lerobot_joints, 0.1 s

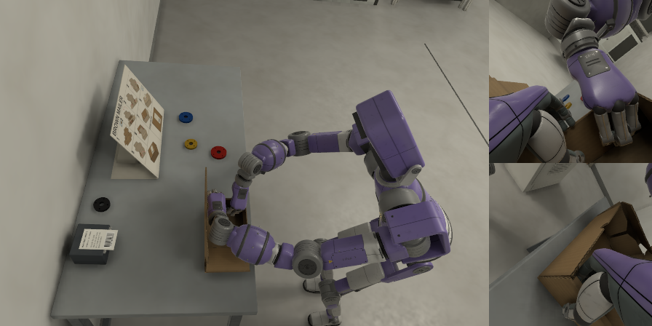R joints 77 29 -46 91 58 -79 -62, 575 -105 814, 40 -24 -89, -7 95 -29, 7, tips 12 36 123, 21 59 124, 4 58 124, -12 56 121. L joints 87 3 -33 46 87 -69 -75, 634 -72 863, 10 -43 -90, -5 90 -44, 39, tips 15 -21 124, 21 -75 125, 4 -75 125, -13 -73 121. Torso joints 374. Base. Camera 684 690 2054, -11 -63 -77, -99 4 11
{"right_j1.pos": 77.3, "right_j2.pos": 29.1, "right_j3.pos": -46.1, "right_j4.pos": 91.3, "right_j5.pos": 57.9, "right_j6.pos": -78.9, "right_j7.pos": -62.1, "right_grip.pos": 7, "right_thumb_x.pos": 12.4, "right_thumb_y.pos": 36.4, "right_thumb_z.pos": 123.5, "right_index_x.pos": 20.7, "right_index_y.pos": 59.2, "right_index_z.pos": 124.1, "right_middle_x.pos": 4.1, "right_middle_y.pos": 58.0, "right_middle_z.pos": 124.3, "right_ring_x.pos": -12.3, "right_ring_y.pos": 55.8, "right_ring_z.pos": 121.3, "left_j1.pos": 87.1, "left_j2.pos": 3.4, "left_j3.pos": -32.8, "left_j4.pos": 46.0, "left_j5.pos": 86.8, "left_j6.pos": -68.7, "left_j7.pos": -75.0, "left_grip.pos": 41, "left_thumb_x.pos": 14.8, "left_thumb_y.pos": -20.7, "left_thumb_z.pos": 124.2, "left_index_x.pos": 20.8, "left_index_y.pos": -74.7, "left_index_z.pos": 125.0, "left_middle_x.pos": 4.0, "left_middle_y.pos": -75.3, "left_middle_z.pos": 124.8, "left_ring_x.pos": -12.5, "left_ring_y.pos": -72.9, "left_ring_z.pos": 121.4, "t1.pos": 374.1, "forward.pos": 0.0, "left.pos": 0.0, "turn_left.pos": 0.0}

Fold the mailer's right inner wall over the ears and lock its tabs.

{"right_j1.pos": 77.6, "right_j2.pos": 28.7, "right_j3.pos": -46.4, "right_j4.pos": 90.3, "right_j5.pos": 57.8, "right_j6.pos": -78.8, "right_j7.pos": -62.6, "right_grip.pos": 0, "right_thumb_x.pos": 12.4, "right_thumb_y.pos": 42.9, "right_thumb_z.pos": 121.4, "right_index_x.pos": 20.6, "right_index_y.pos": 56.4, "right_index_z.pos": 123.5, "right_middle_x.pos": 4.1, "right_middle_y.pos": 57.1, "right_middle_z.pos": 124.0, "right_ring_x.pos": -12.3, "right_ring_y.pos": 55.9, "right_ring_z.pos": 121.3, "left_j1.pos": 87.5, "left_j2.pos": 2.3, "left_j3.pos": -33.2, "left_j4.pos": 42.3, "left_j5.pos": 86.2, "left_j6.pos": -68.3, "left_j7.pos": -77.1, "left_grip.pos": 26, "left_thumb_x.pos": 15.0, "left_thumb_y.pos": -20.8, "left_thumb_z.pos": 124.2, "left_index_x.pos": 20.8, "left_index_y.pos": -71.6, "left_index_z.pos": 125.6, "left_middle_x.pos": 4.1, "left_middle_y.pos": -71.5, "left_middle_z.pos": 125.8, "left_ring_x.pos": -12.5, "left_ring_y.pos": -73.2, "left_ring_z.pos": 121.3, "t1.pos": 373.6, "forward.pos": 0.0, "left.pos": 0.0, "turn_left.pos": 0.0}
